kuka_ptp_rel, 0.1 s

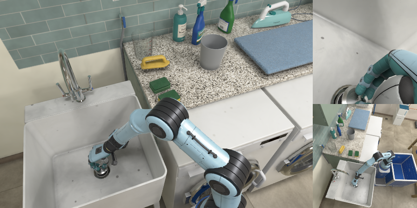R joints -25 11 45 93 88 22 -120, 768 345 57, 0 0 -100, 44 90 0, 11, tips 19 43 147, 29 71 148, 8 73 149, -12 51 67, -26 50 61. Camera 122 359 1223, 57 -31 -76, -50 -87 -1

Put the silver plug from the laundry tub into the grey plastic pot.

PTP_REL {A1 0.54, A2 -1.36, A3 -1.91, A4 1.65, A5 -2.34, A6 0.42, A7 2.68}
GRIP(0.0)
